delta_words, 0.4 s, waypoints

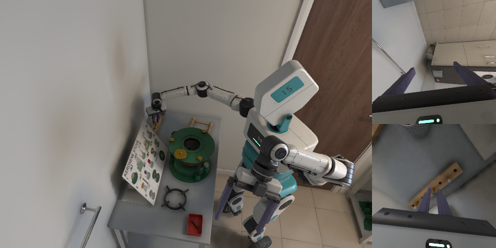R -168 1324 1322, -8 98 18, -90 0 -43, 20. L 192 780 348, -31 83 -47, 95 24 -20, 128. Base. Camera 1398, 3 71 70, 100 -4 0

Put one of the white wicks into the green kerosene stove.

R left 1 down 11 away 2 tipaway 0 L right 0 B500500500
